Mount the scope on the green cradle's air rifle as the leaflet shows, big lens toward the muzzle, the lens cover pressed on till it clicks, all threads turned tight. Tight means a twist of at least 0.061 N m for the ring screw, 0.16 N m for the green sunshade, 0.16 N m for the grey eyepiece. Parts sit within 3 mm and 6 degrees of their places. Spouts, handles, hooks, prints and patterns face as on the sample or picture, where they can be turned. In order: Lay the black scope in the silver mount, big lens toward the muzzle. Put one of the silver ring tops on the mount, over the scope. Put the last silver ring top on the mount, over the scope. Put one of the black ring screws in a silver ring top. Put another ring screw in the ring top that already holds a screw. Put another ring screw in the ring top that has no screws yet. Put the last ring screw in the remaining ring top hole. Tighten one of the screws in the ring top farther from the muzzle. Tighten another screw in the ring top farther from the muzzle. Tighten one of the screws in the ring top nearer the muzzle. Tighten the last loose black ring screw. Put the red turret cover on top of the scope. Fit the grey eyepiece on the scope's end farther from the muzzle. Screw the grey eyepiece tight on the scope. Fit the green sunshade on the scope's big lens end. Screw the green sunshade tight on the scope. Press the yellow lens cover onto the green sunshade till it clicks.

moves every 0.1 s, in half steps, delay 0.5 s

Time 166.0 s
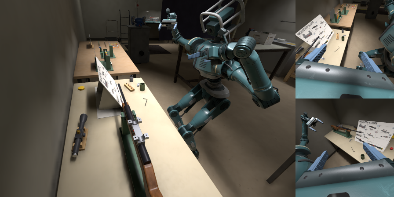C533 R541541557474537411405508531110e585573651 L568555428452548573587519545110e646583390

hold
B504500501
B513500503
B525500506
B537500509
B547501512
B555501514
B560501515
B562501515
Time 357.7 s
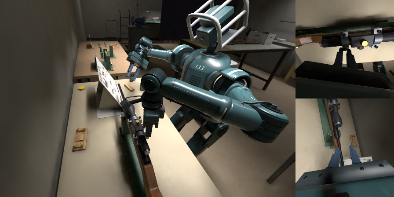C533 R485585423469569434424441473030e494576528 L510602343500600500479500598012e580558318

L503500493500602500500
L501500494498602500500
L501500494498588498510
L500500498500516498506e502496500
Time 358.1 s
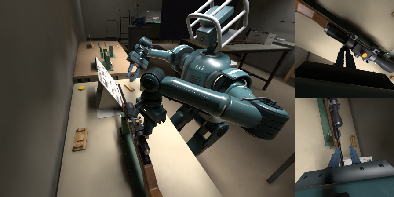C533 R485585423469569434424441473030e494576528 L509602344500600500449500586006e579557318

L500500502500438500500
L501500504500404500500
L501500504500398500500
L499500504500398500500e500492502
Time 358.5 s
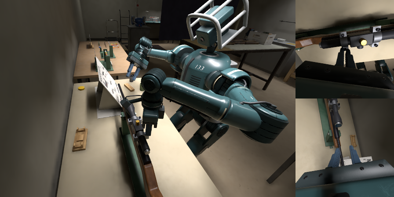C533 R485585423469569434424441473030e494576528 L510602343500600500522500598006e579559318

L497500507500412502488
L498500502500484500500
L501500496500562500500
L503500493500596500500e502500500
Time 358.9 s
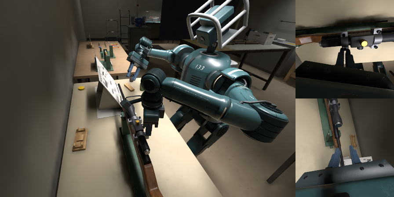C533 R485585423470569434424441473030e494576528 L510602343501600500479500598010e579558318

L501500494500600500500
L501500494500602500500
L499500494498588500510
L500500498498516500505
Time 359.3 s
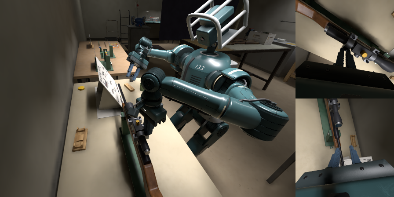C533 R485585423469569434424441473030e494576528 L509602344500600500449500586007e579558318

L500500502500438500500
L499502504502404500500
L499500506500398500500e500490502
L499500506500398500500
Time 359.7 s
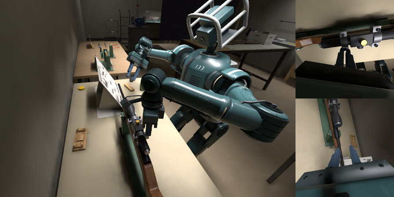C533 R485585423469569434424441473030e494576528 L510602343500600500522500598007e580559318

L497500507500412502488
L498500502500484500500
L501500496500562500500e502500500
L501500494500596500500
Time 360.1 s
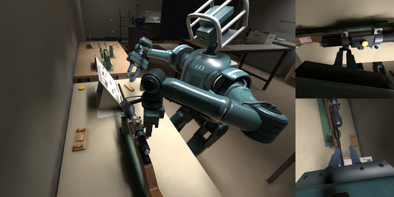C533 R485585423469569434424441473030e494576528 L510602343500600500479500598012e579558318

L501500494500594500500
L501500496500558500500
L500500498500520500500
hold
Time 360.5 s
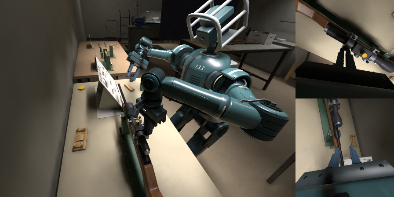C533 R485585423470569434424441473030e494576528 L510602344500600500448501586006e579557318

hold
L499500496498542500500
L499500494498572500510
L500500498500514500506
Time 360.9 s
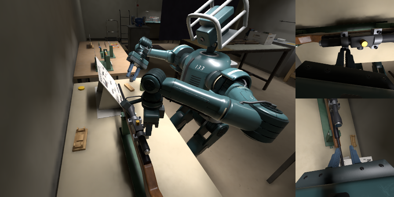C533 R485585423469569434424441473030e494576528 L510602343500600500501500600006e580559318

L498500502500438500500e502490502
L499502504500404500500
L499498508500398500500
L499500506500398500500
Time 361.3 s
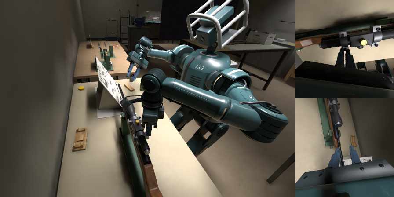C533 R485585423469569434424441473030e494576528 L510602343500600500522500598006e580559318

L499500504500412500488
L500500500500484500500
L502500498500562500500e504496499
L501500494500596500500
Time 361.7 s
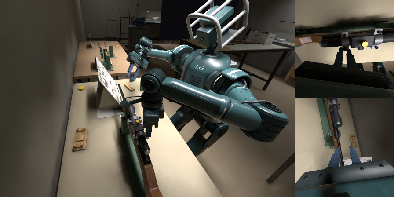C533 R485585423470569434424441473030e494576528 L510602343500600500479500598012e579558318

L501500494500602500500
L501500494500602500500
L499500494500588500510
L500500498500514500506
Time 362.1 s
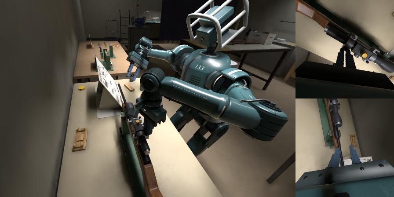C533 R485585423469569434424441473030e494576528 L509602344501600500448501586006e579557318

L500500502500438500500
L499502504500404500500e500490502
L499500508500398500500
L499498508500398502500
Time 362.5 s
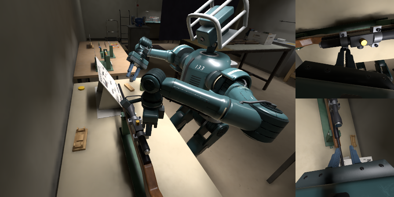C533 R485585423470569434424441473030e494576528 L510602343500600500522500598006e579559318

L497500505500414500488
L500500500500484500500
L501500496500560500500e504498499
L503500493500594500500
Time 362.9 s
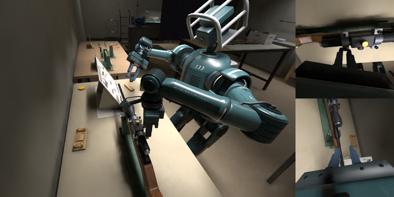C533 R485585423470569434424441473030e494576528 L510602343500600500478500598012e579558318

L501500494500602500500
L501500494498602500500
L499500494498586500510
L500500498500514498506
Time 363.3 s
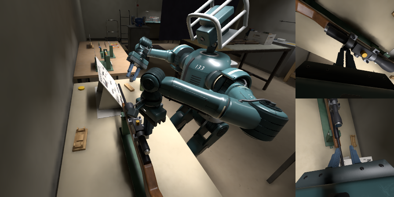C533 R485585423470569434424441473030e494576528 L509602344500600500448500586006e580557318

L500500502500440500500
L499502506500406500500e502488502
L499500506500400500500
L497500507500398502500
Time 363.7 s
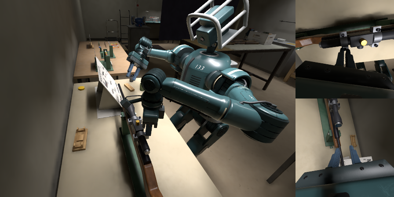C533 R485585423469569434424441473030e494576528 L510602343500600500521500598006e580559318

L497500505500412502488
L500500500500484500500
L504500497500562498500
L503500495500596498500e504500499
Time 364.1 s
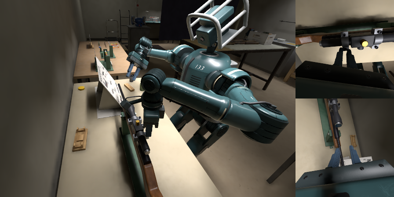C533 R485585423469569434424441473030e494576528 L510602343500600500478500598012e579557318

L501500494500600500500
L501500494500600500500
L501500494500586500510
L500500498500514500506
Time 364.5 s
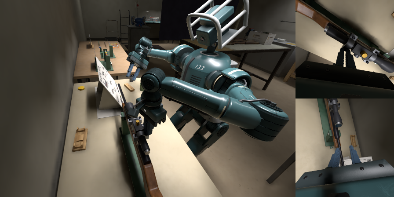C533 R485585423470569434424441473030e494576528 L509602344500600500448500586006e579558318

L498500502500440500500
L499500506500406500500
L499500506500400500500e500488502
L499500506500400500500
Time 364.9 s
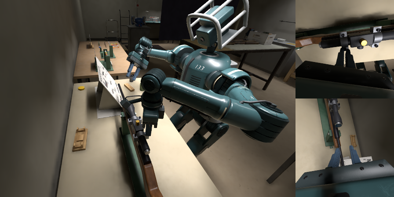C533 R485585423469569434424441473030e494576528 L510602343500600500521500598006e580559318

L497500505500412500488
L500500500500484500500
L501500496500560500500
L503500493500594500500
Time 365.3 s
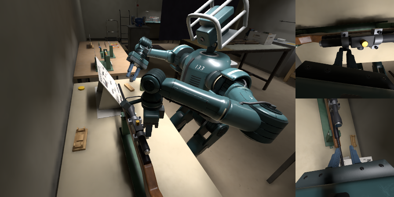C533 R485585423469569434424441473030e494576528 L510602343500600500478500598012e580558318

L501500494500600500500e502500500
L501500494498600500500
L499500494498586500510
L500500498500516500506
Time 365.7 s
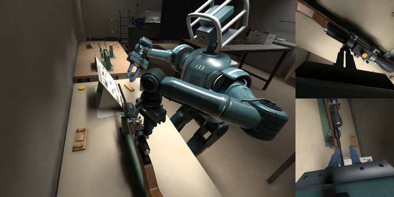C533 R485585423470569434424441473030e494576528 L509602344500600500448500586007e579558318

L500500502500440500500
L499500504500406500500
L499500508500400502500
L497500507500398502500e502490502
